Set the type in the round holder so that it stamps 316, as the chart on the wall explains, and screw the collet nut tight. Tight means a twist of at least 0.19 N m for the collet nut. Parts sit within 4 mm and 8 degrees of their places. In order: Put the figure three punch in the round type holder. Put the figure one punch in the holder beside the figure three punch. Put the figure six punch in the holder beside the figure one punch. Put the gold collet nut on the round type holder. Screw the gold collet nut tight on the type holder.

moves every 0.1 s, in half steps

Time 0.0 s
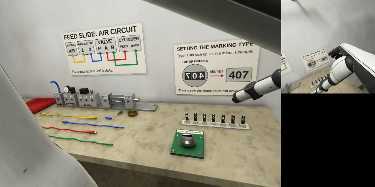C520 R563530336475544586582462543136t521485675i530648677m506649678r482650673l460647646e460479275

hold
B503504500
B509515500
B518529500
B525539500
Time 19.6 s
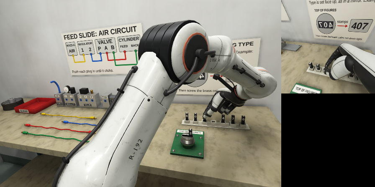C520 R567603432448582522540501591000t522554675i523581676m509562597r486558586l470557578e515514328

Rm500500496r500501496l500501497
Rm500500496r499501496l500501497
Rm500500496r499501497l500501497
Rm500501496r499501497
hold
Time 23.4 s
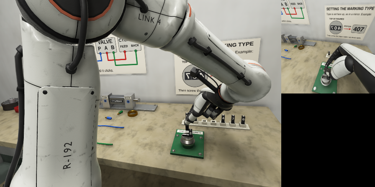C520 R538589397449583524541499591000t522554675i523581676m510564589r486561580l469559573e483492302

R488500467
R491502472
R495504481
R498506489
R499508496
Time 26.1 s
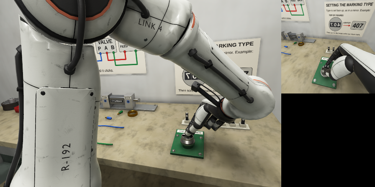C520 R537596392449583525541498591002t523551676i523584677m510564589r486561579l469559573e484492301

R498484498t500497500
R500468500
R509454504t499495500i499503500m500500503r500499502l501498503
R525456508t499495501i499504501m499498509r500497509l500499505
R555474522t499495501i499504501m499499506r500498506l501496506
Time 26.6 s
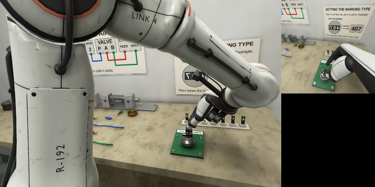C520 R540588393450583525541498591009t522545676i522588677m510564593r486559583l469557575e482492300

R583498533498500502500i499503501m499499509r500496506l501498507
R597510538m500501505r500497505l501499506
R597510538500500502500t500499500m500502505
R599510540m500500503r500500503l500500502
R599510540m500500503r500501502l500500502
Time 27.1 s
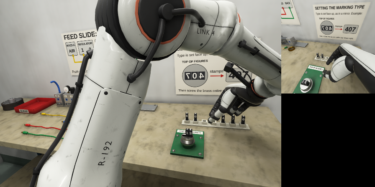C520 R565589403448582522540500592014t521542676i522591678m509564602r486556591l470556583e504501311

R597510540500502500500
R597510538m500499502r500501502
R599514538
R597516538m500499502
R585520535
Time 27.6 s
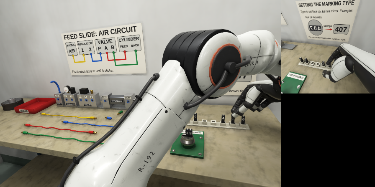C520 R592593413447582522540502592013t521542676i521591678m509562605r486557594l469556585e526521321

R572518529502502498500
R549512519
R530508512
R511502504
hold
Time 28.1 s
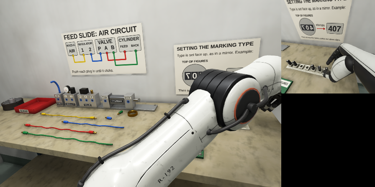C520 R604596418447582522540501592013t521542676i521591678m509562605r486557594l469556585e536537326

R498496500
hold
hold
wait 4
R496496497
hold
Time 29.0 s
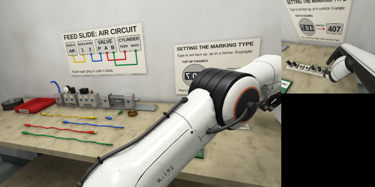C520 R604596418447582523541501591013t521542676i521591678m509562605r486557594l469556585e536536326

hold
hold
R498508502
R499518504t500502500i500498500
R499524504t500503499i500497499m499500499l501500499
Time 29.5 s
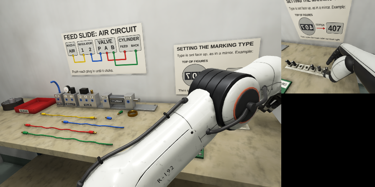C520 R604598419447582523541501591012t521542676i521591678m509562605r486557594l469556585e536537326

R498522502t500508498i501492498m500500497r500501497l501500497
R496518499t500501500i500499500m499500500r499500500l501500500
R498514498t501505499i501495499m500500499r500500499l500500499
R498506498t501509498i501491498m500500496r500500496l500500497
R498500498t500499500i500501500m500500501r500500501l500500501
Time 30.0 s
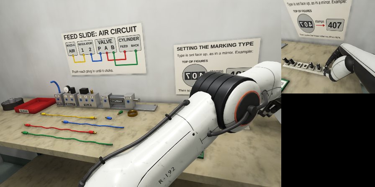C520 R605603419447582523541501591003t522548675i523585677m509562604r486557592l470556583e537538327

Rt500501500i500499500m500501500r500501500l501500500
Rt499496501i499504501m500500504r500500503l500500503
Rt500504499i500496499m500500499r500500499l500500499
Rt501510497i502490497m500500495r500500496l500500496
Rt500501501i500500501m500500501r500500501l500500501
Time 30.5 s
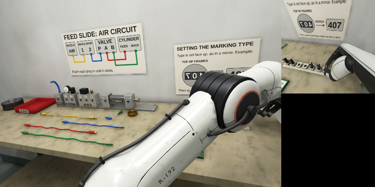C520 R605603419447582523541501591000t522551675i523581676m509562602r486557591l470556582e537538327

Rt499497501i499504501
Rt500503499i500498499m500500501r500501501l501500501
Rt501513496i502487496m500500495r500500496l501501496
Rt501515496i502486496m500500495l501501496
Rm500500495r499500496l501501496
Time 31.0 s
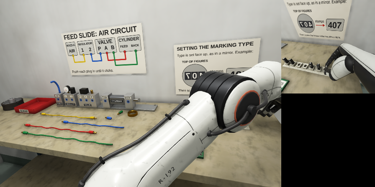C520 R605603419447582523541501591000t522553675i523581677m509562600r486557589l470556581e537538327

Rm500500496r499500496l501501497
Ri502487496m500500496r500501496l501501497
Rm500500496r500501496l500501497
Rt502513496m500500496r500501496l500501497
R498496498t502514496m500500496r500501496l500501497
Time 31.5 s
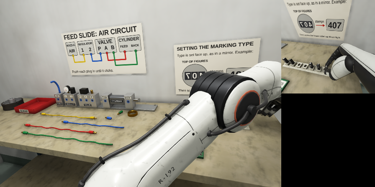C520 R605603419448582523541501591000t521553675i523580677m509562595r486558584l470558576e537538327

R498482498m500500496l500501497
R496464497m500501497r499502498
R492442497
R485434495
R461440491m500501499r500502499
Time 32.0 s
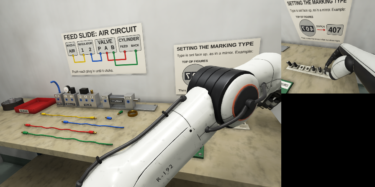C520 R604595419448582523541501591000t522553676i523581677m510563590r486560580l469559573e535534326

R438460483
R419478477
R409492474
R397498472
R395498471
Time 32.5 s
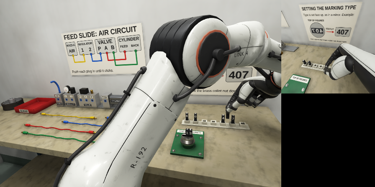C520 R582588413448582524541500591000t522553676i523581677m510564589r486561580l469559573e517511319

R391498471
R392500469
R391498471
R391498471
R399498472
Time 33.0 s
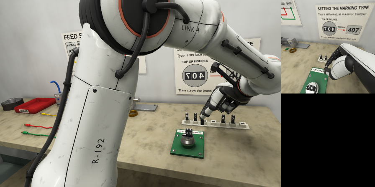C520 R553588405448582524542500591000t522553676i523581677m510564589r486561580l469559573e495496309

R409498476
R432498482
R455500488
R479498494
R492498499
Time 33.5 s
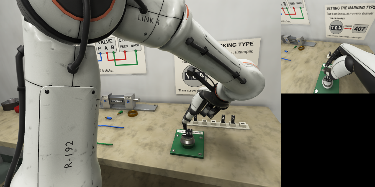C520 R536589401448582523541500591000t522553676i523581677m510564589r486561580l469559573e483492303

hold
hold
hold
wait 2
R500500500
hold
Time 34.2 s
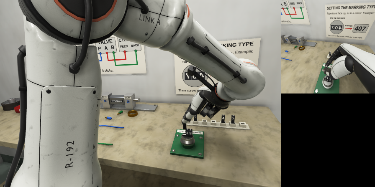C520 R536588401448582523541501591000t522553676i523581677m510564589r486561580l469559573e484492303

hold
R496496489500500498500
R491496480
R489498472
R488500467
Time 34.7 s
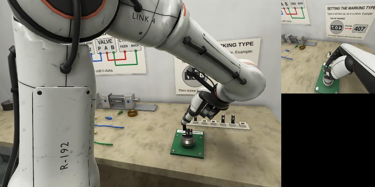C520 R535588398448582523541500591000t522553676i523581677m510564589r486561580l469559573e481492301

R491502472
R495504481
R498506489498500500500
R499508494
R500510498
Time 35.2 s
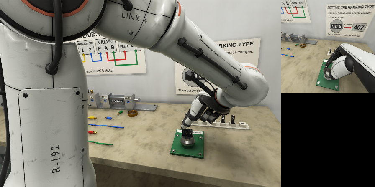C520 R534590393449583523541500591000t522553676i523581677m510564589r486561580l469559573e479491299

R500512498
hold
R500502500
hold
hold
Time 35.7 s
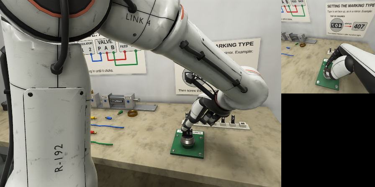C520 R534592393449583523541501591000t522553676i523581677m510564589r486561580l469559573e480491300

R498504498
R498512498
R500516500
R500514500
R500512500
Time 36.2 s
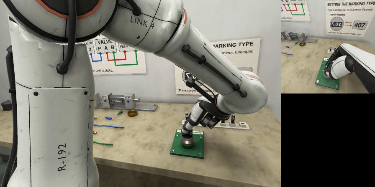C520 R534595393448583523541501591000t522553676i523581677m510564589r486561580l469559573e482492301

R500508498t501510497i502490497
Rt500503499i500497499
R498500500t500499500i500501500
R498500500t500499500
Rt500498500i500502500
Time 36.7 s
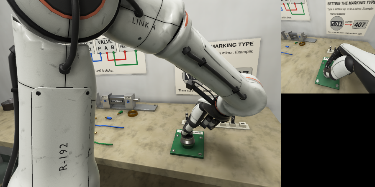C520 R534596393449583523541501591001t522551676i523582677m510564589r486561580l469559573e482492301

Rt500498500i499502500
Rt500498500i499503500
hold
Rt500498500m500498504r500498503l501498503
Rt500497500i500502500m500499505r500496505l501497504
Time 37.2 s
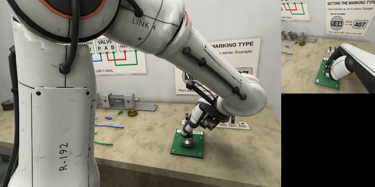C520 R534596393449583523541501591004t521549676i522585677m510564590r486561580l469559573e482492301

Rt500497501m499498511r500497509l501498508
Ri500502501m499500507r500499507l500499505
Rr500500506
Rt500499500m500500503l500500502
Rm500500503r500500503l501500502
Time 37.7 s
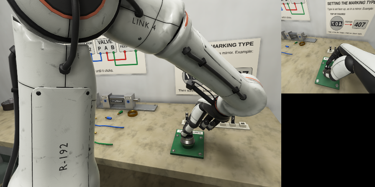C520 R534596393449583523541501591009t521545677i522589679m509562599r486557590l469556580e482492301

Rt500498500i499501500m500500503r500500503l501500502
R500488498t500493500i499507500m500500503l501500502
R500476498t500487500i499512499m500500503l500500502
R498464500t500488500i499512500
R498458500m500500501l500499501
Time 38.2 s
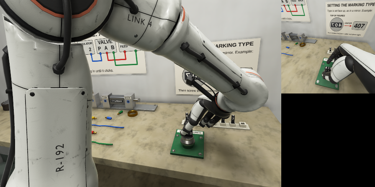C520 R534593393449583523541501591022t521536677i522597678m509562605r486557594l470556584e480491300

R498464500i500503500
R500476500
hold
hold
hold
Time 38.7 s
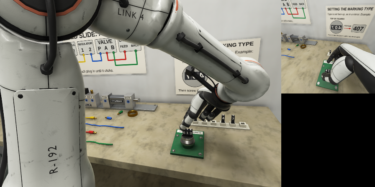C520 R534587393449583523541501591030t521531677i521602678m509562605r486557594l469555584e478491299

Rt500499500i500503500m500500501
Rt500489502i501514502m499501516
Rt500473502i504529502m497514544
Rt501463500i509537500m497553565
Rt501471498i508529497m500580552
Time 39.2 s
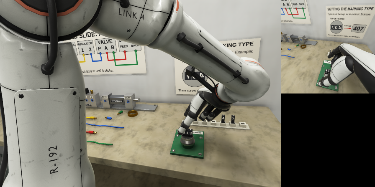C520 R534587393449583523541501591096t521499678i528639680m505594666r486557594l469555584e478491299

Rt500479496i508517497m503569525
Rm503533503
Rm501512500
hold
Rm500504500
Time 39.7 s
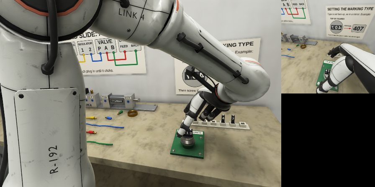C520 R534587393449583523541501591136t521484675i534649677m509649678r486557594l469555584e478491299

hold
hold
R490498512498504498500t500507501i500494501m500498500
R479498527497510495500t500513501i500488501m500492500
R461498546493516493500t500516501i500485501m500488500
R450498562489522492500t500513500i500487500m500488500
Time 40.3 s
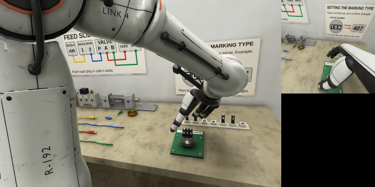C520 R529587401453585523549503587116t521499676i534634678m509639678r486557594l469555584e474490297

R447498568488524490500t500513500i500488500m500488500
R450498566490524490500t500515500i500488500m500488500
R452498563492524490500t500509500i500488500m500488500
R458498555492522490500t500506500i500495500m500488500
R460498552493518493500t500504500i500495500m500489500
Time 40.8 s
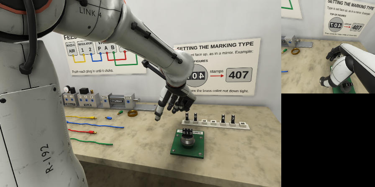C520 R518587417465591522566508574083t521515676i534618678m509620678r486557594l469555584e469490295

R463496550493518493500i500497500m500495500
R463498550493518493500t500501500i500499500m501500500
R463498550493516493500t501506500i500496500m500498500r500500498l501501499
R463498548493516493500t501500500i500499500m500499500r500499500l501500500
R460500552493518493500t500505500i500497500m500496500r500500499l501500499
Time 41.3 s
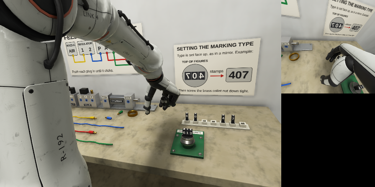C520 R508587431474594520578508562074t522519676i534614678m509616678r486557593l470555584e470490301

R455500561491522492500t500498500i500501500m500499500r500500501l500500501
R449500572487526492500
R443500581488528490500m500501500
R438500586486528487500
R438500586486528489500
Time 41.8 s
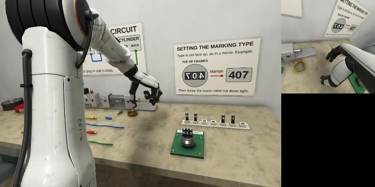C520 R494588452487598513592506540075t522518676i534615678m509615678r486557594l470556585e468496323

R441502581486528489500
R446504574487526492500
R452506563489522492500
R460504556491520494500
R465512551491518494500
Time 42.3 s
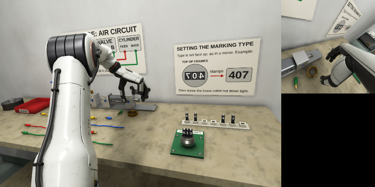C520 R482588470498600504599502517075t522518676i534615678m509615678r486557594l470556585e461513351

R470526545491516494500
R475542536492512497500
R484556522496506499500
R494560511
R499546504
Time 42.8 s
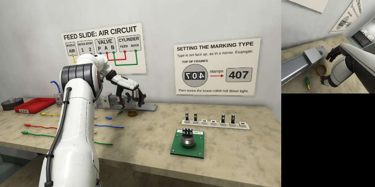C520 R477601478501600499600499509075t522518676i534615678m509615678r486557594l470556585e456533367

R502526500
hold
R503502496
hold
hold
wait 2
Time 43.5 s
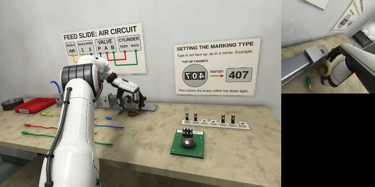C520 R477604478500600500600500509075t522518676i534615678m509615678r486557594l470556585e456533367

hold
R503496496
hold
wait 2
R503512496
R503522496t500502500i500498500m500498500
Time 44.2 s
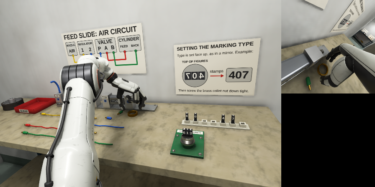C520 R477604478500600500600500509075t522518676i534615678m509615678r486557594l470556585e457532367

R503526496t500504500r500500499l500500499
R503522496t500501500r499500500l501500500
R503520496
R502516498
R502510498
